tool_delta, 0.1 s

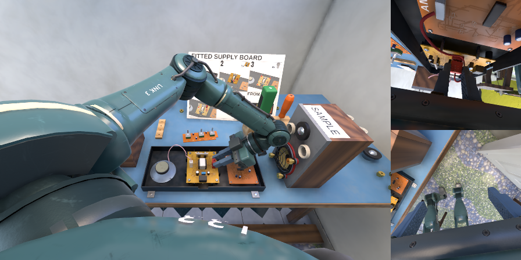R 389 216 104, 0 100 0, 77 0 -64, 110. L 75 469 324, -75 66 0, -1 -1 -100, 20. Base. Head 40 45. Camera 524, 0 70 71, 100 0 0

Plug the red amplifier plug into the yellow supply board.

R501500500 L510500509500501500480 B500500500
